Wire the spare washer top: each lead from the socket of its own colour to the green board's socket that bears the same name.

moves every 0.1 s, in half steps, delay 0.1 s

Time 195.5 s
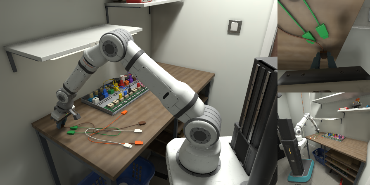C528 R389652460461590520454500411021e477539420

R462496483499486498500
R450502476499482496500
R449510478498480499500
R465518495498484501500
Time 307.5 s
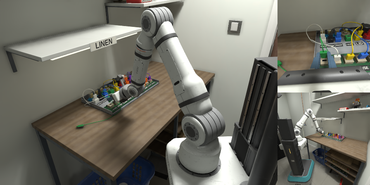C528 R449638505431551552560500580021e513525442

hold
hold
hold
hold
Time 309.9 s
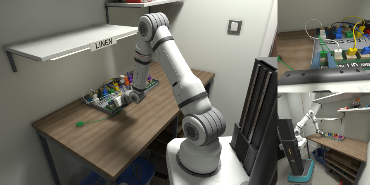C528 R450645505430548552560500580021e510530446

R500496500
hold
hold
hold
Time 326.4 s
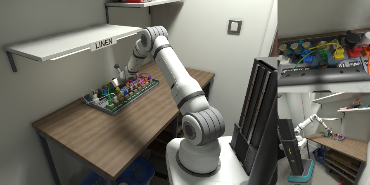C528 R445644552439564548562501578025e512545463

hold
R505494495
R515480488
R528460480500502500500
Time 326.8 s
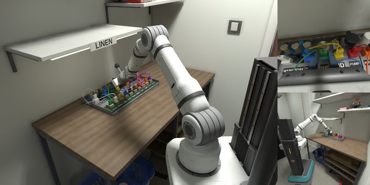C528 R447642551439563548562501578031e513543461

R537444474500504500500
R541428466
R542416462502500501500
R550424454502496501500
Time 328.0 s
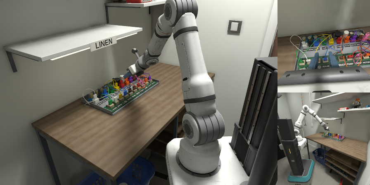C528 R475614529439564547562501579031e533515436

hold
hold
hold
hold
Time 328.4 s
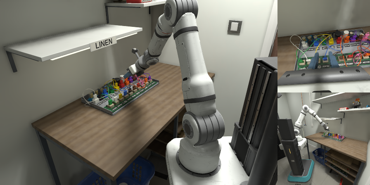C528 R475614529439564547562501579031e533516436

hold
hold
hold
hold
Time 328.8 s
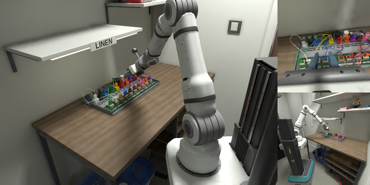C528 R475614529439564547562501579031e533516436

done
